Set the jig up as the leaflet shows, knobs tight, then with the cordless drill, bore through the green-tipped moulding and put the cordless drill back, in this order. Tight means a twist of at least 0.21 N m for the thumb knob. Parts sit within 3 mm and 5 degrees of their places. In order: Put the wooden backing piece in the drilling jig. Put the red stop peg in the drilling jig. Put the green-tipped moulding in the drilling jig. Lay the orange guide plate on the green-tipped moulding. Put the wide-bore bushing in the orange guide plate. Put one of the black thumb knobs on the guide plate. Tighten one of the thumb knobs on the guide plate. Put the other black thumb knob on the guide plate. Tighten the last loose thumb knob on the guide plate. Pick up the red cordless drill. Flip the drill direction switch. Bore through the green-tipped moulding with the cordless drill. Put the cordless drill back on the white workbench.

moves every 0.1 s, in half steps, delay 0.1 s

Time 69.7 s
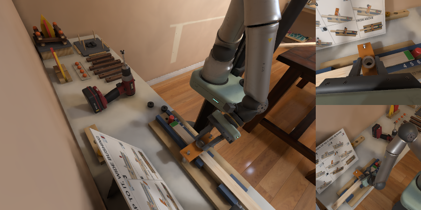C546 R549624329430564467458501591046e566507386

hold
R500496500
R498476502
R494456508502502498500
R474458531505506487500
R451474554511512475503
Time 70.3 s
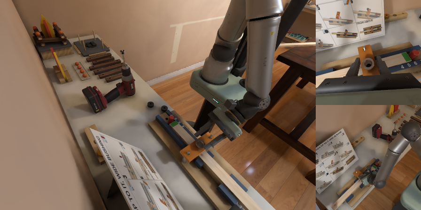C546 R548619330431564468458500591045e568504391

R436490570512516471500
R433500573510516471503
R431508575510516471500
R432512577510516471500
R435518576507516470500
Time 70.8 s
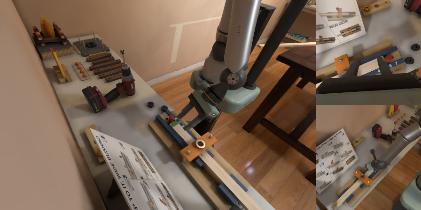C546 R531617348447583484471500596050e567495411

R440524577507518470503
R445530580508518472500
R449534583506518472500
R456536584503518470500e436516543
R458538586502516471500e430520551
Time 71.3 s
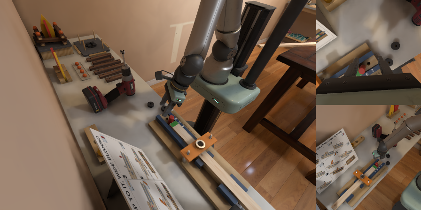C546 R515624370471596497488500599053e557495421

R462540585500516473500e431526555
R465536580500516473500e435530558
R474528564501514477500e448528551
R483518543500510484500e465520537
R492508520500504492500e482510519
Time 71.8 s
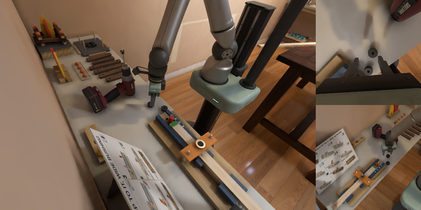C546 R504634392496600500504500600053e539502436

hold
hold
R500500500
R500502502500500500495
R500514500
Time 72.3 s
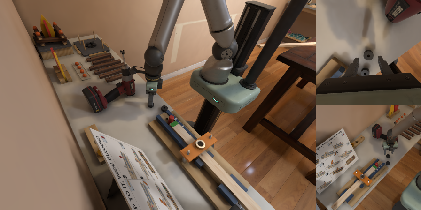C546 R503635394500600500505500600053e536504438

R500528500500500500495
R500536500
R500534500
R500528498
R498522500
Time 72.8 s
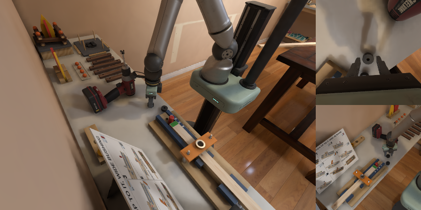C546 R503642395500600500505500600044e531507435

R500512500
hold
hold
R500500500502500500479
hold
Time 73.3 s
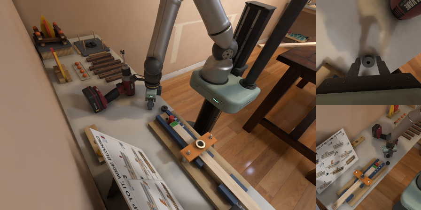C546 R503645395500600500506500600044e529509434

hold
hold
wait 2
R502478498
R504454491500496500500
R512448471500484500500
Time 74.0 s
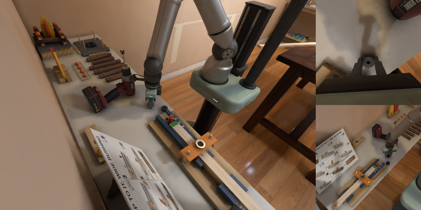C546 R503643394500600501505499600031e531508434

R520452444500474500500
R527456428500468500500
R531458421500466500500
R533462419500466500500
R535466418500468498500
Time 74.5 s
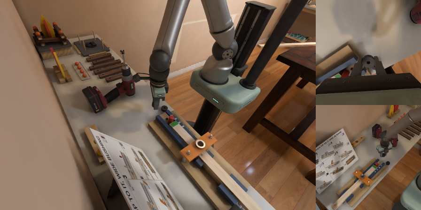C546 R509630379499600501481499598031e537503432

R535470418500468498500
R536472416500468500500
R540476415498466500500
R540478417498466500500
R540480417500468500500
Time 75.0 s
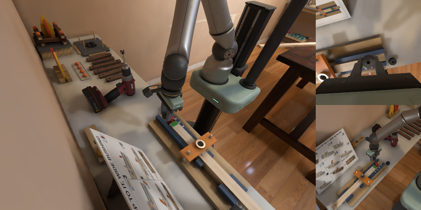C546 R520621356500600501450499587031e537505423

R544482414500470500500
R544482416500470500500
R542482416498468500500
R541486419498468498500
R538494426500470498500
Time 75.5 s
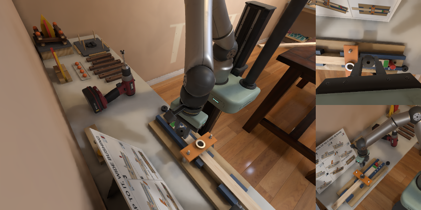C546 R532616332499600500426499568031e535510410

R526512451500480500500
R512526479498490500500
R503520495
R500508500500500500500
hold
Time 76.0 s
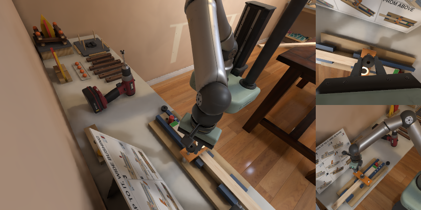C546 R538618321500600500416500555031e533517400

hold
R498506500
R498512500
R500514500
R500512500
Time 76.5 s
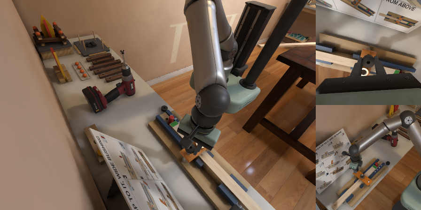C546 R538620321500600500416500555031e532517400

R500512500
R500514500
R500514500
R500512500500506500500
R500508500500542500500
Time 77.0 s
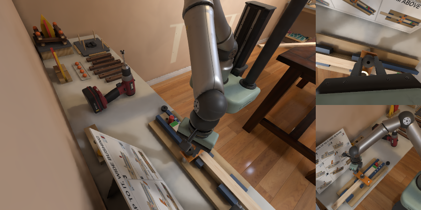C546 R538624321500600500416500555031e532519398

R500504500500582500500
R500504500500602500500
R500504500500606500500
R500504500500608500500
R500504500500610500500
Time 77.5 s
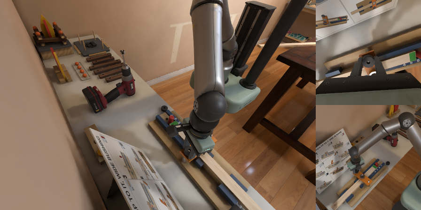C546 R538624321500600500475500597031e539515396

R500504500500608500500
R500504500500608500500
R500502500500608500500
R500502500500610500500
R500502500500610500500
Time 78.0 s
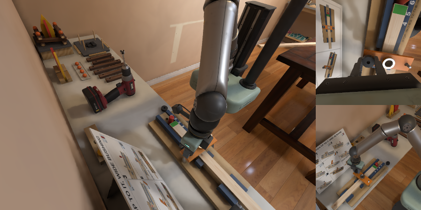C546 R538625321500600500571500571031e548511392

R500502500500608500500
R500502500500606500500
R500502500500608500500
R500502500500608500500
R500502500500606500500
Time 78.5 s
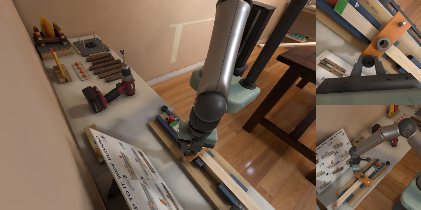C546 R538625321500600500596500474031e558509388

R500502500500606500500
R500502500500608500500
R500502500500608500500
R500502500500606500500
R500502500500606500500
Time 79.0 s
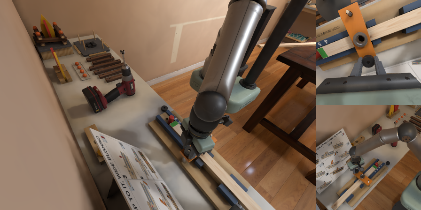C546 R538625321500600500526500403031e566508385

R500502500500608500500
R500502500500608500500
R500502500500606500500
R500502500500606500500
R500502500500608500500
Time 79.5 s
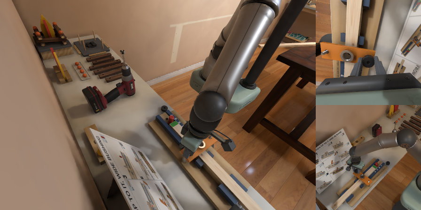C546 R538625321500600500430500429031e575509381

R500502500500608500500e524508488
R500502500500606500500
R500502500500604500500
R500502500500594500500
R500502500500556500500e526508486
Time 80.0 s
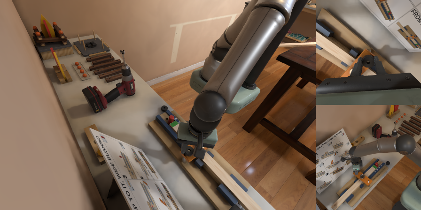C546 R538625321500600500403500524031e583511377

R500502500500518500500
hold
R500502500500500500500
R500502500500500500510
hold
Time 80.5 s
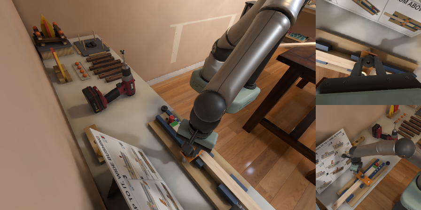C546 R538625321500600500412500548031e586512375

hold
hold
R500500500500492500500
R500500500500458500500
R500500500500420500500
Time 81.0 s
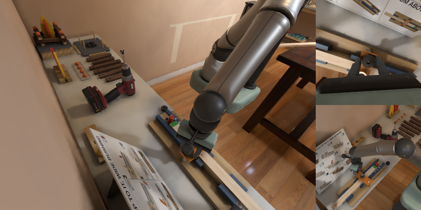C546 R538625321500600500411500545041e586512375

R500500500500400500500
R500498500500394500500
R500498500500394500500
R500500500500394500500
R500500500500392500500
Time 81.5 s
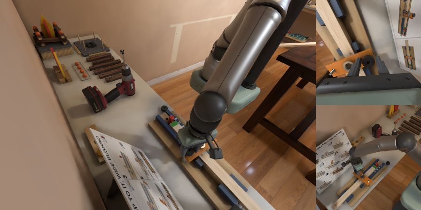C546 R538625321500600500410500457041e578509379

R500500500500392500500
R500500500500394500500
R500500500500394500500
R500500500500394500500
R500500500500392500500
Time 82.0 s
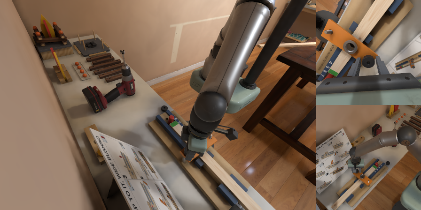C546 R538625321499600500492500400041e570508383

R500500500502392500500
R500500500502394500500
R500500498500394498500
R500500500500394498500
R500500500500394500500
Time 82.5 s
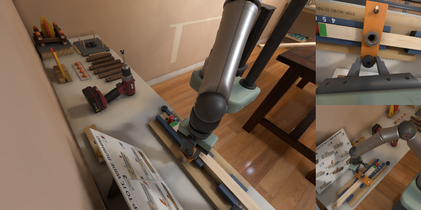C546 R538625321500600500582500443041e561508387

R500502500500394500500
R500502502500392500500
R500500502500392500500
R500498500500394500500
R500500498500394500500
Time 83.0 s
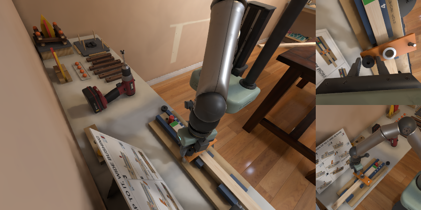C546 R538625321500600500591500542041e552510390

R500502500500392500500
R500500500500392500500
R500500500500394500500
R500500500500394500500
R500500500500396500500
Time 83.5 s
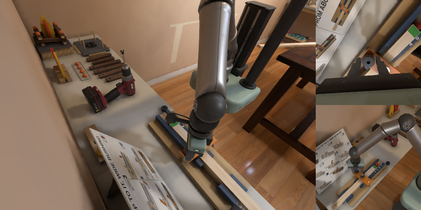C546 R538625321500600500509499600041e543513394

R500500500500408500500
R500500500500444500500
hold
hold
R500500500500500500482
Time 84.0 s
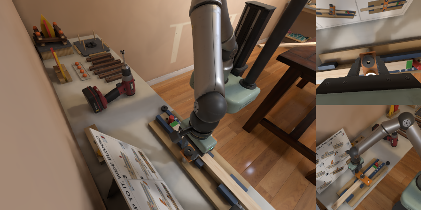C546 R538625321500600501446499584041e537516396

hold
hold
hold
R500500500500508500500
R500500500500546500500
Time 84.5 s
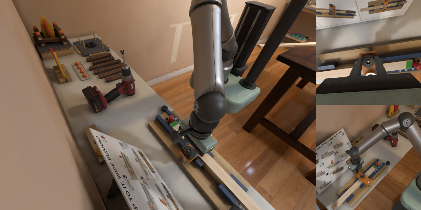C546 R538625321500600501446499584033e537516396

R500500500498586500500
R500502500500604500500
R500502500500608500500
R500500500500608500500
R500500500500606500500
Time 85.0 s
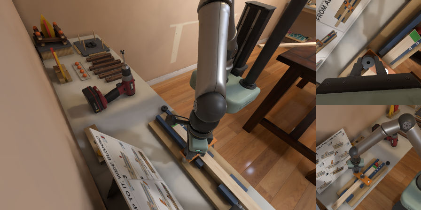C546 R538625321500600500520500598033e544512393

R500500500500606500500
R500500500500606500500
R500500500500608500500
R500500500500608500500
R500500500500606500500
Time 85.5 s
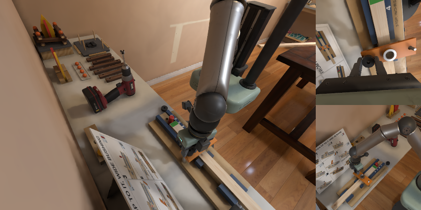C546 R538625321500600500595500532033e553510390

R500500500500606500500
R500500500500608500500
R500500500500608500500
R500500500500606500500
R500500500500606500500
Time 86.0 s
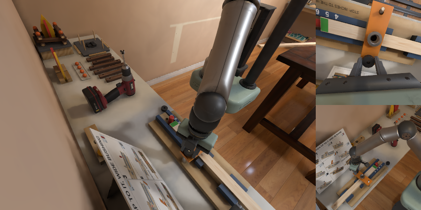C546 R538625321500600500576500434033e562508386

R500500500500606500500
R500500500500608500500
R500500500500608500500
R500500500500606500500
R500500500500606500500
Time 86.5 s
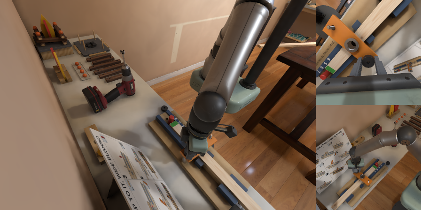C546 R538625321500600500482500402033e571508382

R500500500500608500500
R500500500500608500500
R500500500500606500500
R500502500500606500500
R500502500500608500500
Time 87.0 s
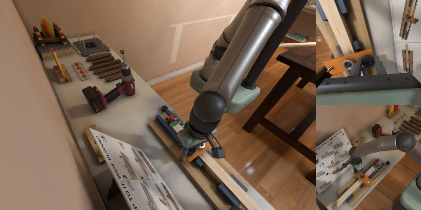C546 R538625321500600500406500466033e579510378

R500502500500606500500
R500502500500598500500
R500500500500560500500
R500500500500520500500
hold
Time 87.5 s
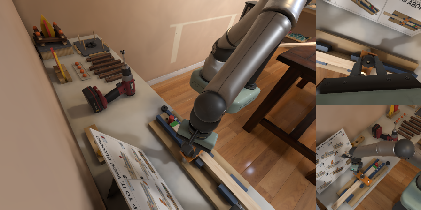C546 R538625321500600500414500551033e587513375

hold
R500500500500498500510
R500500500500500500508
R500500500500500500500
hold
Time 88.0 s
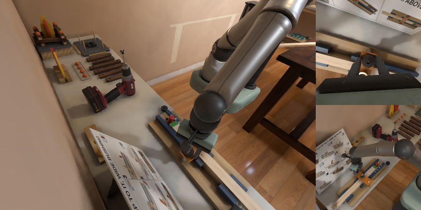C546 R538625321500600500415500552041e587513375

R500500500500492500500
R500500500500454500500
R500500500500414500500
R500500500500398500500
R500500500500394500500
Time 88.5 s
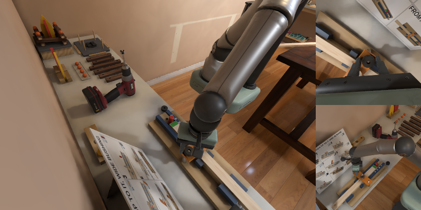C546 R538625321500600500400500509041e584511376

R500500500500392500500
R500500500500394500500
R500500500500394500500
R500500500500392500500
R500500500500394500500
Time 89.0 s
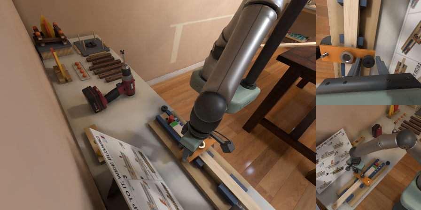C546 R538625321499600500442499419041e575509380

R500500500500394500500
R500500500502394500500
R500500500502392500500
R500500500500392500500
R500500500500394498500
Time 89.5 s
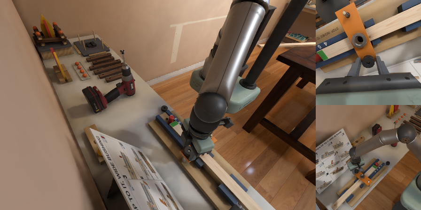C546 R538625321500600500541500409041e567508384

R500500500500394500500
R498500500500394500500
R500500500500392500500
R500500500500392500500
R500500500500394500500
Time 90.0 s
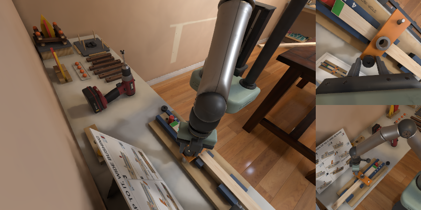C546 R538625321500600500599500489041e558509388

R500500500500394500500
R500502500500392500500
R500500500500394500500
R500500500500394500500
R500500500500392500500
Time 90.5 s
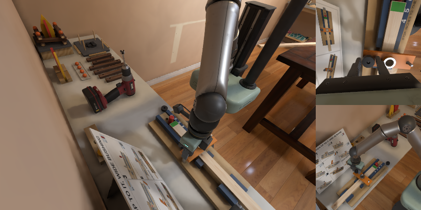C546 R538625321500600500560500580041e549511391

R500500500500392500500
R500502500500394500500
R500500500500394500500
R500500500500402500500
R500500500500442500500
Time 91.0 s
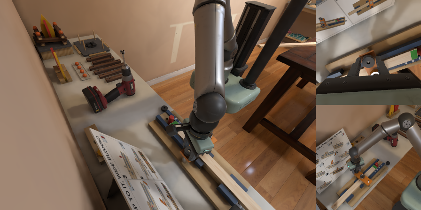C546 R538625321500600500461500592041e540515395

R500500500500482500500
hold
R500500500500500500482
hold
hold
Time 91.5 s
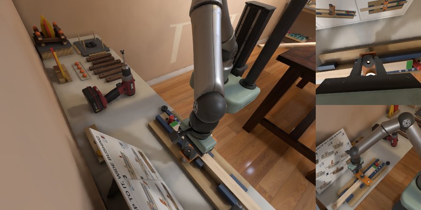C546 R538625321500600500446500584032e537516396

hold
R500502500500508500500
R500502500500546500500
R500502500500586500500
R500502500500604500500
R500502500500606500500
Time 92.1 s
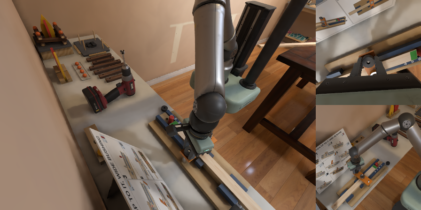C546 R538625321500600500478500598032e540514395

R500502500500606500500
R500502500500608500500
R500502500500608500500
R500502500500608500500
R500502500500608500500
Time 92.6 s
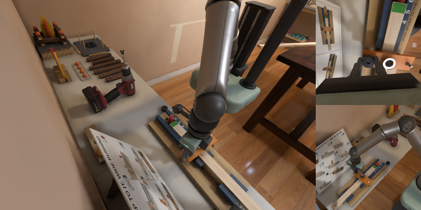C546 R538625321500600500573500568032e550510391

R500502500500606500500
R500502500500606500500
R500502500500608500500
R500502500500606500500
R500502500500606500500
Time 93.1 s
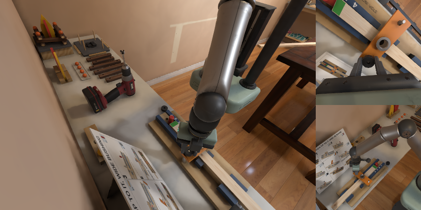C546 R538625321500600500596500471032e559509387

R500502500500608500500
R500502500500608500500
R500502500500606500500
R500502500500606500500
R500502500500608500500
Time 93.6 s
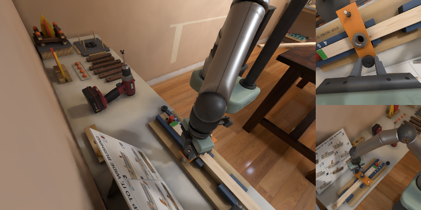C546 R538625321500600500523500403032e568508384

R500502500500608500500
R500502500500606500500
R500502500500606500500
R500502500500608500500
R500502500500608500500
